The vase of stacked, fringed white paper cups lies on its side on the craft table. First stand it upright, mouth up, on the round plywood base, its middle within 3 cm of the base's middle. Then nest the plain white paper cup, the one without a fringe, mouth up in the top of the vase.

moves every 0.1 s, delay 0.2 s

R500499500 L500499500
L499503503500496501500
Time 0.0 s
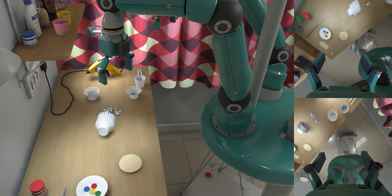C537 R515618531500600500565500576096e585575530 L474616430500600500564500576096e545564420

L496511509499489503500
L493518514498483504500
L491524518498478505500
L490528521498474506500
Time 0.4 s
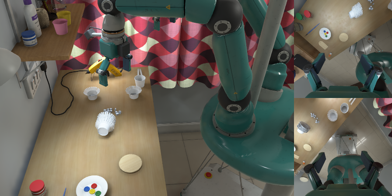C537 R515618531500600500565500576096e585575530 L472619433497600499555503583096e545564420

L489529522498472507500
L489530522498471507500
L489531522497471507500
L489532522497471507500
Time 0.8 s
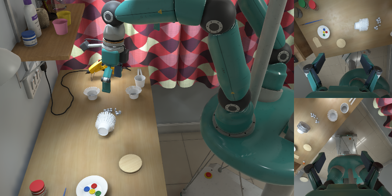C537 R515618531500600500565500576096e585575530 L467634443489599491512510599096e539565423

L490532522498471507500
L490531522498471507500
L490531521498471507500
L490532521498471507500
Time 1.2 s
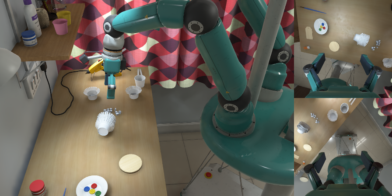C537 R515618531500600500565500576096e585575530 L462647452486597482473514595096e532568428

L490532521498471507500
L490532520498471507500
L491533519497471507500
L492534519497471507500
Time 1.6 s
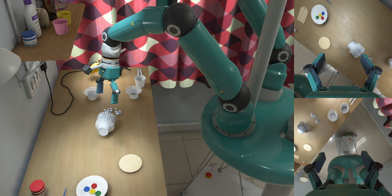C537 R515618531500600500565500576096e585575530 L457664462487595470429512570096e517577441

L492534518498471508500
L493532516498473507500
R501498499 L494530513498475506500
L496526510498479506500
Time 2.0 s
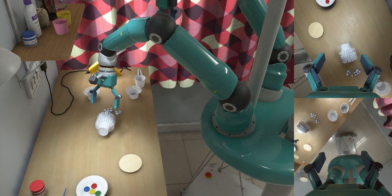C537 R515618531500600500565500576096e585575530 L454678470492592462407507537096e508586450

L498521505499484505500
L499513502500490503500
L500504500500496501500
hold
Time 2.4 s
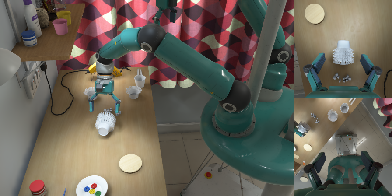C537 R515618531500600500565500576096e585575530 L452689473497591458400500507096e501599459

L501498500
hold
hold
hold
L501497499
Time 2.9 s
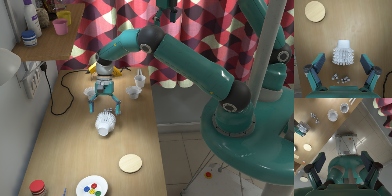C537 R515618531500600500565500576096e585575530 L452690473497591458400500507096e501599459

hold
hold
hold
L500509496
L499520491
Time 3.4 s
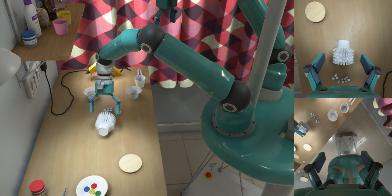C537 R515618531500600500565500576096e585575530 L452689473497591458400500507096e501598458

L498526489
L499526489
L500522490
L500518492
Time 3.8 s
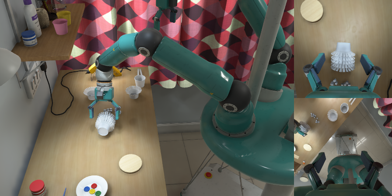C537 R515618531500600500565500576096e585575530 L451697470497591458400500507096e498602458

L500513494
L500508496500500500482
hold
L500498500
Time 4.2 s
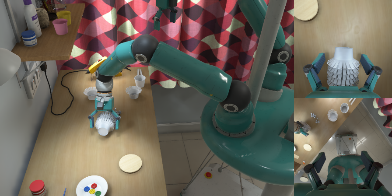C537 R515618531500600500565500576096e585575530 L451706467497591458400500507096e496607457

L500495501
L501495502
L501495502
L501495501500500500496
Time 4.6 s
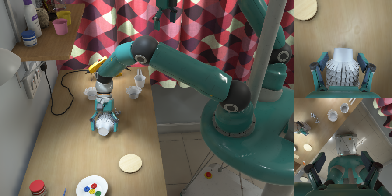C537 R515618531500600500565500576096e585575530 L451706467497591458400500507081e496607457

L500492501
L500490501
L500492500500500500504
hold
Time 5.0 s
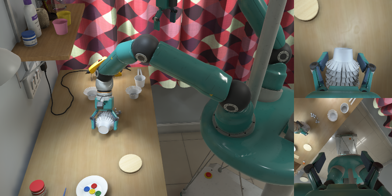C537 R515618531500600500565500576096e585575530 L451704467497591458400500507081e497605457

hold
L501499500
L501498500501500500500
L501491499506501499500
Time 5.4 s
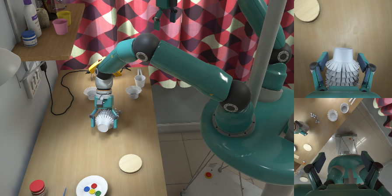C537 R515618531500600500565500576096e585575530 L451703467497591458400500507082e497605457

L502484498511501498500
L506479494516502496507
L509478489520504495500
L513480484522504494500
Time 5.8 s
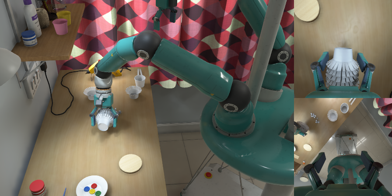C537 R515618531500600500565500576096e585575530 L451699467498594466400501508079e498601453

L516483480523504494500
L518487477524504494500
L519491476524504494500
L519495475523504494500
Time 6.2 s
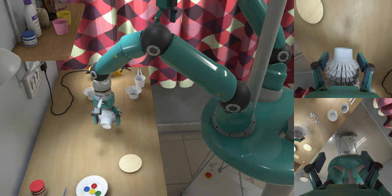C537 R515618531500600500565500576096e585575530 L457691461505600497401505515079e505589437

L519497475523504494500
L519499476524505494500
L519502476524505494500
L519505476524505494500
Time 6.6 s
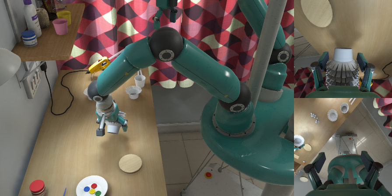C537 R515618531500600500565500576096e585575530 L467689449515592536403506524079e510587418

L518507477524505494500
L517509478524504495500
L517511478523504495500
L515513481521504495500
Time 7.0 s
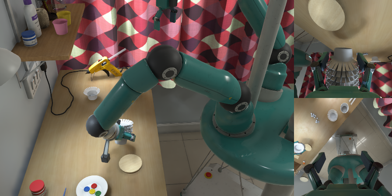C537 R515618531500600500565500576096e585575530 L474691439524575562405504531079e508594409

L513515484519504495500
L510515488514503496500
L508514491508502498500
L505508496
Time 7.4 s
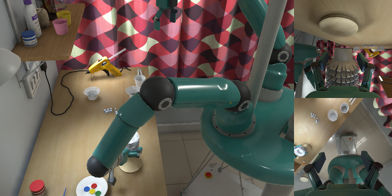C537 R515618531500600500565500576096e585575530 L480697431533548581407500537079e503612398

hold
L500499500
L500499500500500500500
L500500500
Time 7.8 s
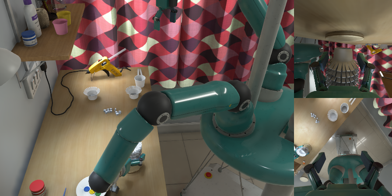C537 R515618531500600500565500576096e585575530 L482701429535542584408498539079e502619396

L500505499
L499511499
L499511500
L500507500
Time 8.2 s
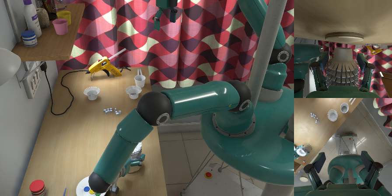C537 R515618531500600500565500576096e585575530 L482703429535542584408498539079e502620396

L500503500
L500501499500500500517
hold
hold
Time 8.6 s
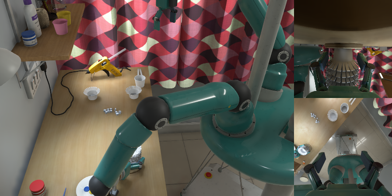C537 R515618531500600500565500576096e585575530 L482706429535542584408498539079e501624396

hold
hold
hold
hold
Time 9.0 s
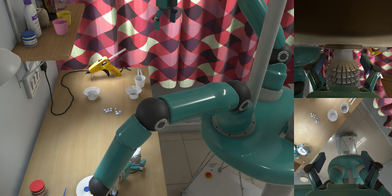C537 R515618531500600500565500576096e585575530 L482707428535542584408499539096e501624395

hold
R509499503 L501485500
R517499507 L501470500
R522498510 L501457502
R523498511 L501453507499500500500
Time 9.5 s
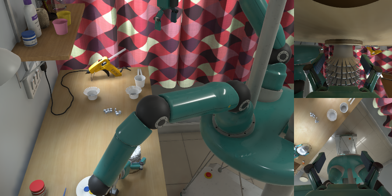C537 R517618532500600500565500576096e587574531 L482703428535542584408498539096e502622396

R523499511 L501460522496500501500
R523499511 L502471539493500503482
R522499511 L503480549490500505500
R522499510 L502486551488500505500
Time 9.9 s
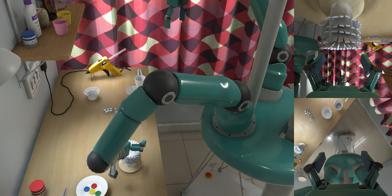C537 R527618537500600500565500576096e597569535 L482685436534546582408499539096e506605400

R520498509 L502490552487500505500
R516498507 L503493553487500506500
R509499504 L503495553488500506500
R503499501 L502497552488499506500
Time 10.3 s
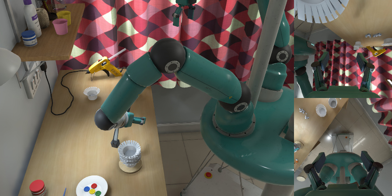C537 R536618541500600500565500576096e607565538 L483680459530563572408499539078e511589413

L501498552487499506500
L502499553487500506500
L502499554487500506500
L502500554487499506500
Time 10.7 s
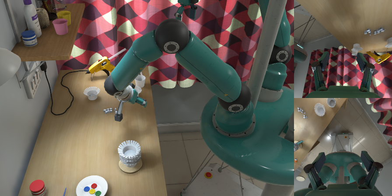C537 R537618542500600500565500576096e609565538 L484679482524578558408499539078e514581426

L502502553487499506500
L502503553488500505500
L503503553488500505500
L503504552487499506500
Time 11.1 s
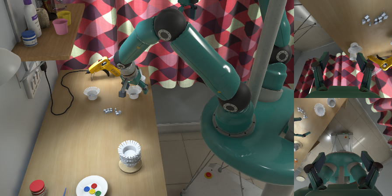C537 R537618542500600500565500576096e609565538 L485680506517590540408500539078e514580442

L503505552487499506500
L503507552488499506500
L502508552488499506500
L502509551488499505500
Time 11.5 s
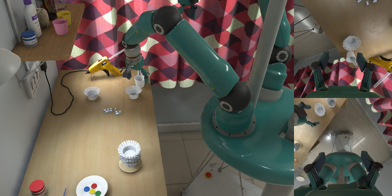C537 R537618542500600500565500576096e609565538 L485683533508598519408500539078e513588470

L503510548489500505500
L502511543491500505500
L502510534495500503500
L501508525
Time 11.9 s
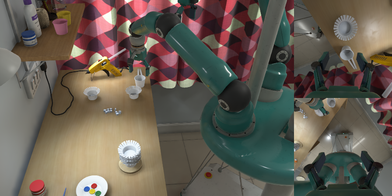C537 R537618542500600500565500576096e609565538 L486688554501600501408500539078e517605493

L500503514
hold
L500498500
hold
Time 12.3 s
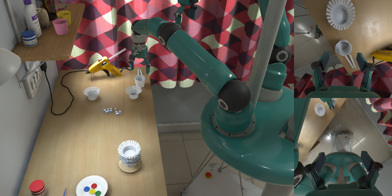C537 R537618542500600500565500576096e609565538 L486691561500600499408500539078e519613500

hold
hold
R501498499
R501497499
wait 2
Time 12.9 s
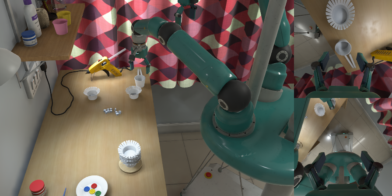C537 R537618542500600500565500576096e609565538 L486691561500600500408500539078e519613500

hold
L500508499
L500518499
L500522500
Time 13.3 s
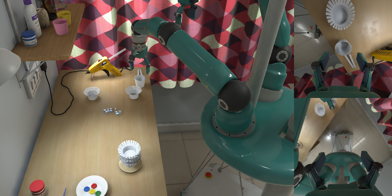C537 R537618542500600500565500576096e609565538 L486691561500600500408500539078e519613500

L500520500
L500514500
L501509499
L501505499
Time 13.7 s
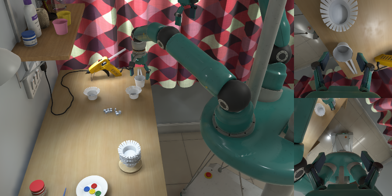C537 R537618542500600500565500576096e609565538 L486700561500600500408500539078e518618501

hold
L500499500
L500498500500500500480
hold
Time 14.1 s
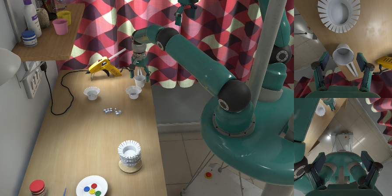C537 R537618542500600500565500576096e609565538 L486703561500600500408500539078e517619501

hold
hold
hold
hold
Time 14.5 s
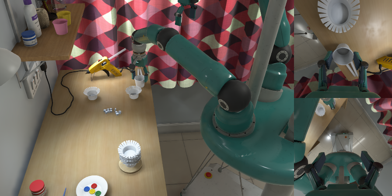C537 R537618542500600500565500576096e609565538 L486703561500600500408500539059e517619501

hold
hold
L500487497
L500474493
L500465485
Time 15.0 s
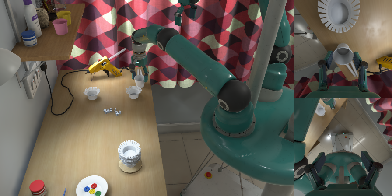C537 R537618542500600500565500576096e609565538 L486702561500600500408500539058e517619501

L500463475
L498465465
L498469457
L498474453
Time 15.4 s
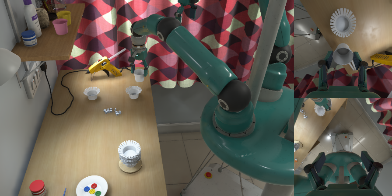C537 R537618542500600500565500576096e609565538 L486686550500600500408500539058e517601490

L498478451
L498482450
L497485449
L497487448
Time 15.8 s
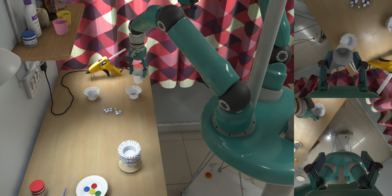C537 R537618542500600500565500576096e609565538 L485677532500600501408500539058e517589477

L498489447
L498490447
L497492448
L497494448
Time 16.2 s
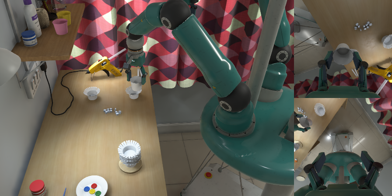C537 R537618542500600500565500576096e609565538 L484672508500600501408500539058e518578459

L497495447
L498495447
L498496447
L497498447
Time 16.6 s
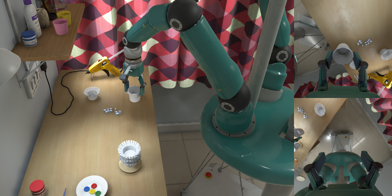C537 R537618542500600500565500576096e609565538 L483670485500600501408500539058e523572442

L497500447
L497501448
L497502448
L498504447
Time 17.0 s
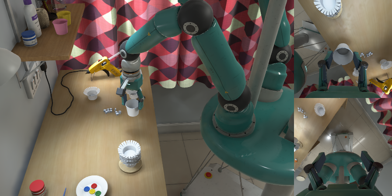C537 R537618542500600500565500576096e609565538 L482670461500600501408500539058e529569429

L498506449
L497507454
L497508459
L498509468
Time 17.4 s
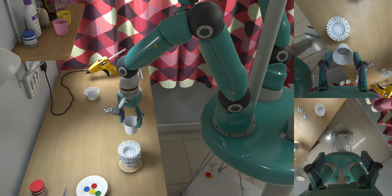C537 R538618542500600500565500576096e609565538 L482673439500600501408500539058e534568421

L498509478
L499505489
hold
hold
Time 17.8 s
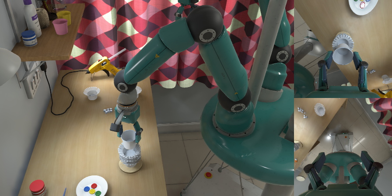C537 R537618542500600500565500576096e609565538 L481677426500600501408500539058e533570418

hold
L500507500
L500516500
L500518500
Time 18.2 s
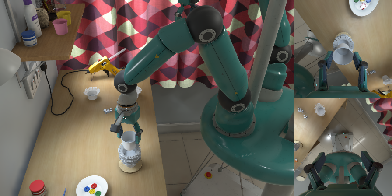C537 R538618542500600500565500576096e609565538 L481678426500600500408500539058e532570418

L500515500
L501512499
L501508499
L500504500
